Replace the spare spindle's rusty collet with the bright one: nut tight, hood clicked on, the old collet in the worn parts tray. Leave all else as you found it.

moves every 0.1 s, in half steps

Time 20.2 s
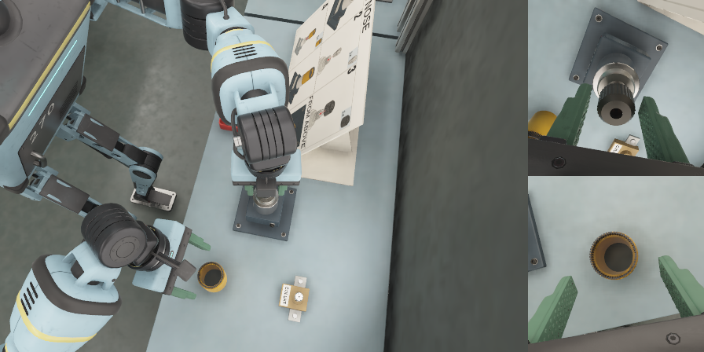C567 R469687281541591490475501403080e395660233 L501675317500600500600500500047e474637387

L502500501500574500500
L502500501500602500500
L502500501500610500500
L502500501500610500500
L500498500500610500500
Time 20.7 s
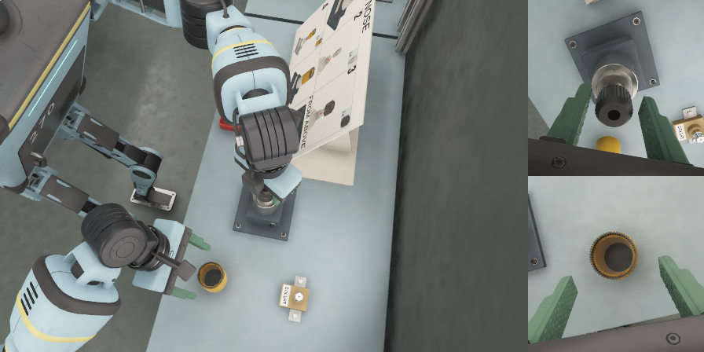C567 R469687281541591490475501403080e395660233 L502675317500600500565500424047e474636387

L498498499498612499500
L498500499498612499500
L500500500501612498500
L500500500501610498500
L500500500500610500500
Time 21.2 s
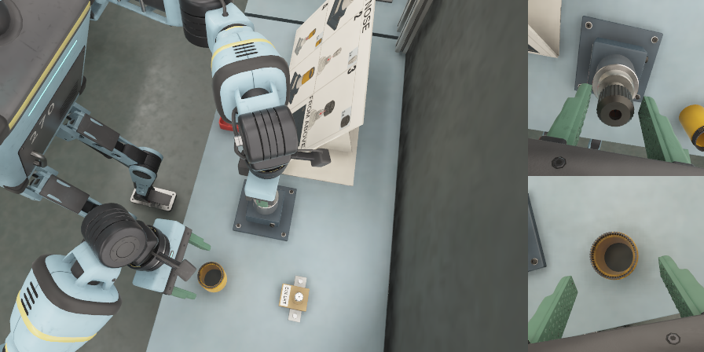C567 R469687281541591490475501403080e395660233 L501675317500600500469500405047e474635388

L502500501500612500500
L500500500500612500500
L500500500500610500500
L500500500498610499500
L500500500498610499500
